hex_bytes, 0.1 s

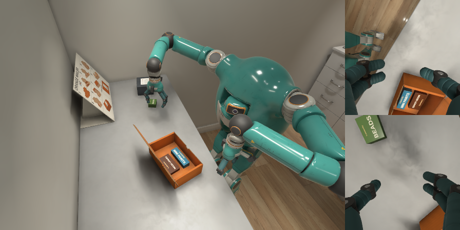R -83 714 882, 0 100 0, 95 0 -31, 74, tips 0 -47 146, 12 43 147, -12 44 147. L 225 682 444, 1 100 0, -66 1 -75, 56, tips 0 37 135, 12 -36 136, -12 -36 135. Base. Camera 831, 1 68 74, 100 -2 0

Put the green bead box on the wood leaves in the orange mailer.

91C7598077FF7F87536D880080080080080C8008008008008008008008008008008DF800800800800800800800800800800800800
